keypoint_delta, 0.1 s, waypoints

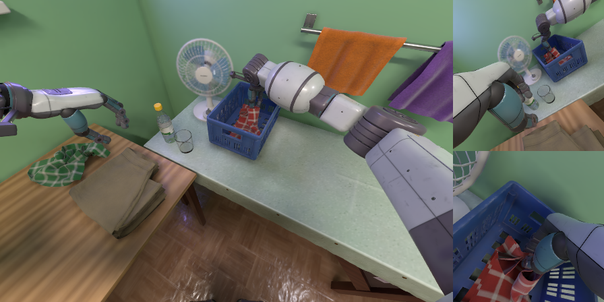R 142 530 714, -3 99 -15, 46 15 87, 0, tips 21 44 154, 30 63 155, 4 64 155. L -326 327 336, 8 99 15, -49 17 -85, 40, tips 22 -28 153, 30 -88 154, 6 -88 155. Base. Head 0 52. Camera 1384, 0 78 62, 100 0 0

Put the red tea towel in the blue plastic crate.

R502510504499499496505501504t505541482i498476488m502487493 L500500501498500495503500502t500500500i500500500m500500500 B500500500 E495498
